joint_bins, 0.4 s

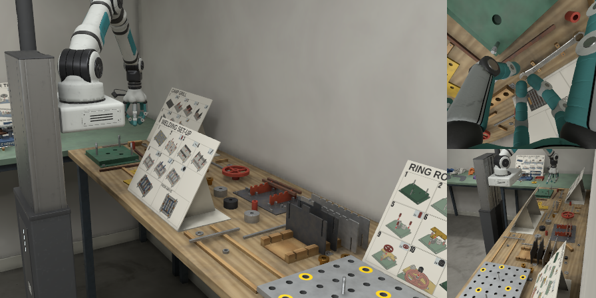R joints -53 47 89 0 44 58, 421 476 165, 0 0 -100, 100 -9 0, 18, tips 0 -17 146, 110 -35 132, 10 14 146, -10 14 147, -113 -37 129. Torso joints 865. Base. Camera -372 -1609 654, 50 83 -27, 86 -51 1

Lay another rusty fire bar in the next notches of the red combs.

132 138 120 136 130 117 28 128 128 128 128 128 128 128 128 128 128 128 128 128 128 128 128 128 128 128
